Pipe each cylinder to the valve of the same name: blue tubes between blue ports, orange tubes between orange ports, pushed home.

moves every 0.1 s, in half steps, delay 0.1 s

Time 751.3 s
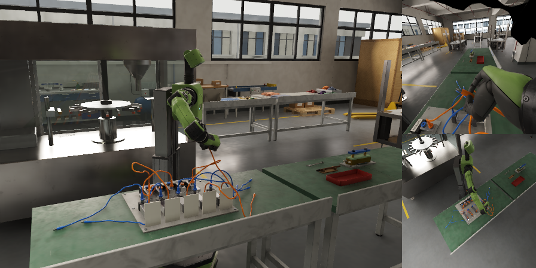C515 R509620628489577562595491529000t518537605i519556607m507545563r490543556e476565652

B482501442
R504498502 B485501450
B488501460
R506500501 B491501470
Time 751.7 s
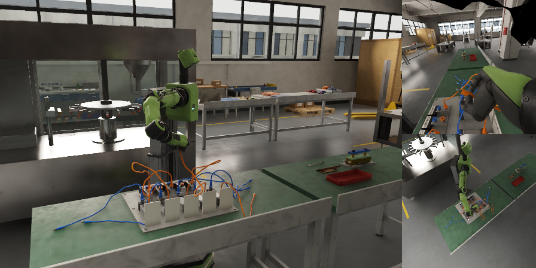C515 R473620627500577563599491511000t518537605i519556607m507545563r490543556e441565658

B495500482
R506500501 B497500492
B491500489
R504500500 B477501475
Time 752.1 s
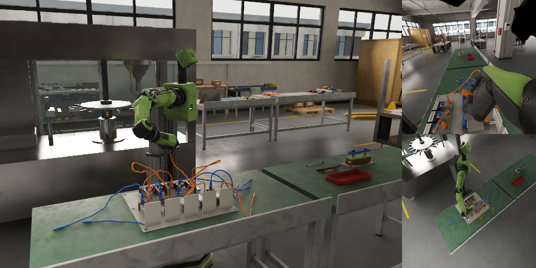C515 R467620628502577563599491508000t518537605i519556607m507545563r490543556e435565660

R492498503 B462502458
R479496508 B452503449
R481494509 B448503446
B451502450
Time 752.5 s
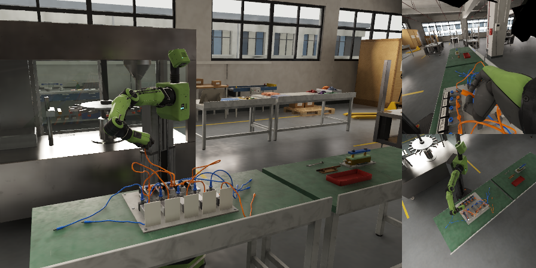C515 R423620641512577562599491492000t518537605i519556607m507545563r490543556e398565677

B460502459
B475501473
R511502494 B491500490
hold
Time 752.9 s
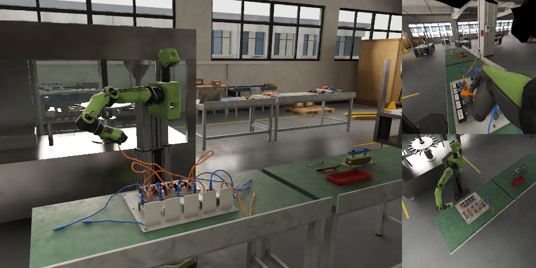C515 R401619652518578560598490483000t517537605i519556607m507545563r490543556e379565690

R512502492
hold
hold
hold
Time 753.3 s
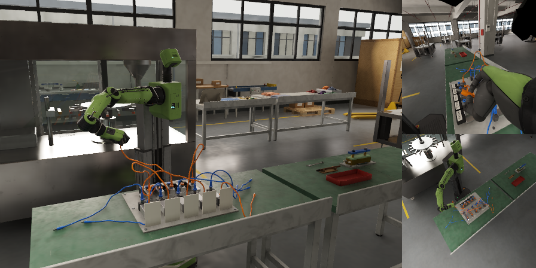C515 R403620650517577561598491484000t517537605i519556607m507545563r490543556e379565689

hold
hold
hold
hold
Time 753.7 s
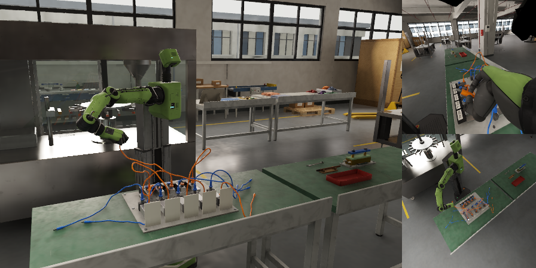C515 R403620650517577561598491483000t517537605i519556607m507545563r490543556e379565690

hold
hold
hold
hold
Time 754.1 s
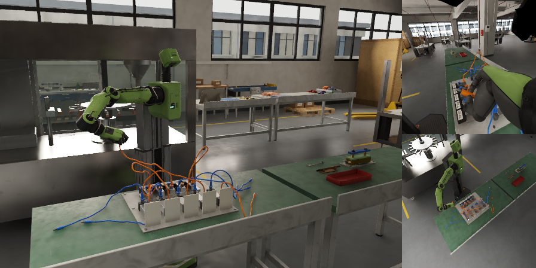C515 R402620651517578561598491483000t517537605i519556607m507545563r490543556e379565690

R505502504495494496500
R511506509491486490500
R516508514487480485500
R519510515484476482500
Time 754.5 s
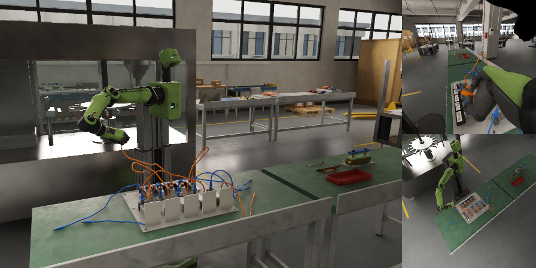C515 R404621652517579558599485491000t517537605i519556607m507545563r490543556e379565690

R521512516483476479500
R520512518481476478500
R519512517481476478500
R520512518481476478500
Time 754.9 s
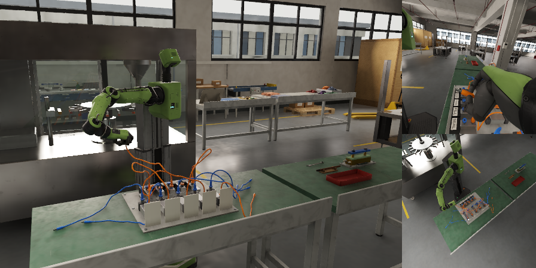C515 R409624655520584550594469515000t517537605i519556607m507545563r490543556e379565690

R520514518480478476500
R520514518480478476500
R520516518480480476500
R520516518480480476500
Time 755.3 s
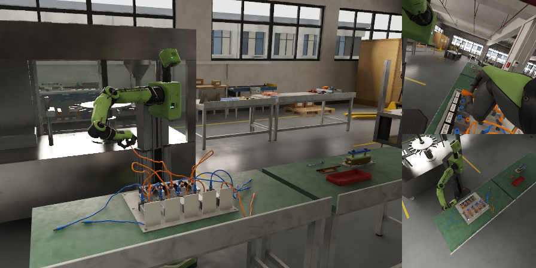C515 R414627659528587541583457536000t517537605i519556607m507545563r490543556e378565690

R520518518480482476500
R520520518480482476500
R519520515478484475500
R519520515476484474500
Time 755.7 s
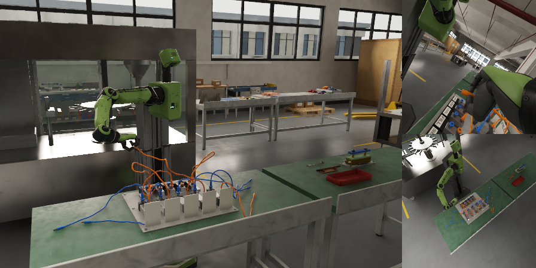C515 R419632662539586531567450554000t517537605i519556607m507545563r490543556e377567691

R519522515476486474500
R519522515476488474500
R519522515476488474500
R519524515474490475500
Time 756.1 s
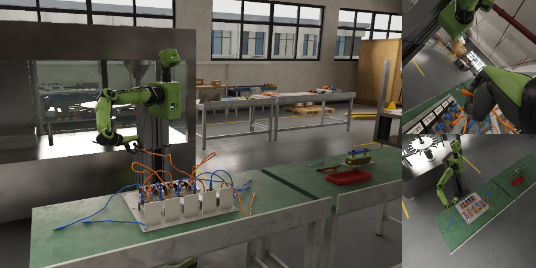C515 R424636665554582521551449570000t517537605i519556607m507545563r490543556e375569692

R520526513474492475500
R522526514474492475500
R521526512474492475500
R521526512472494474500
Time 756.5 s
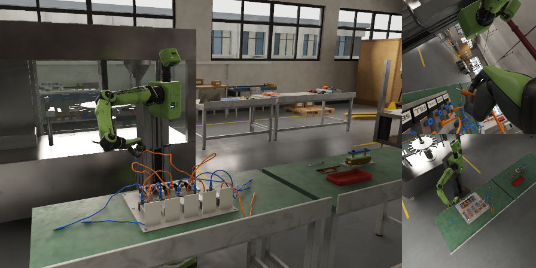C515 R429642668567573508537457582000t517537605i519556607m507545563r490543556e372571693

R521528512471498476500
R520528513470500478500
R521530516470500478500
R522532514469502477500
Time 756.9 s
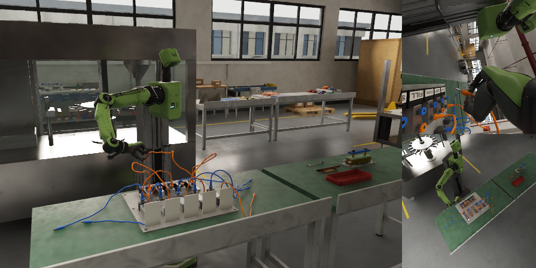C515 R434648670579560494530470591000t517537605i519556607m507545563r490543556e369576696

R523534512468504479500
R526534511469508482500
R526534510471512482500
R526532505470516484500
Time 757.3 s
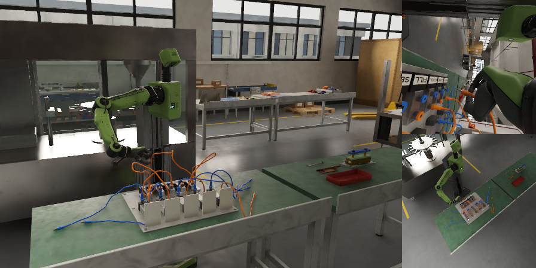C515 R440654672586547479531486594000t517537605i519556607m507545563r490543556e365580699

R529528500473520488500
R530526496474524489500
R529524489478528490500
R528522482482532492500
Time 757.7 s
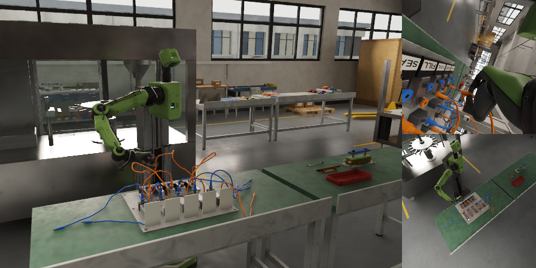C515 R446660670583530454548502588000t517537605i519556607m507545563r490543556e359594709

R527522475485534493500
R524522471489536495500
R520522470493536497500
R516524470497536497500
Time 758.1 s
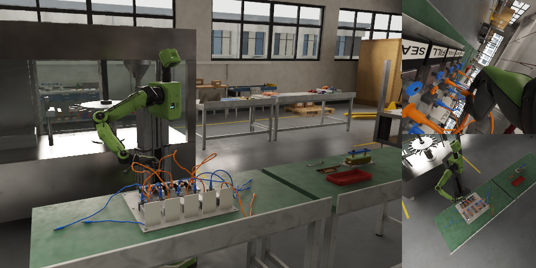C515 R451664664571523433567507574000t517537605i519556607m507545563r490543556e358604715

R514524473499534497500
R510524478503530499500t505525482i507474478
R507518484503522499500
R505512489503514499500
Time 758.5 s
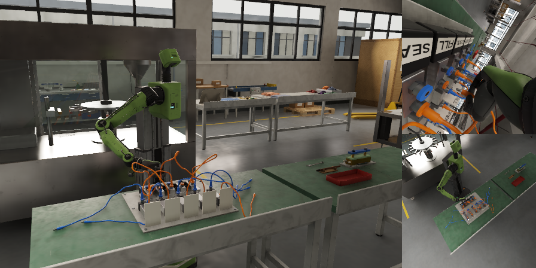C515 R452669657554522419583506556000t518537605i519556607m507545563r490543556e360616723

R502508495503508499500
hold
hold
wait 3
R498500499
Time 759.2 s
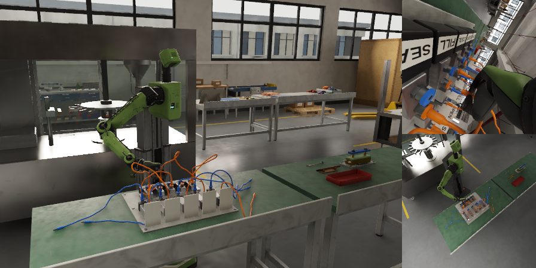C515 R453670656550522416585504552000t518537605i519556607m507545563r490543556e361620725

hold
hold
hold
R500502500501502498500
R501506498503504497500
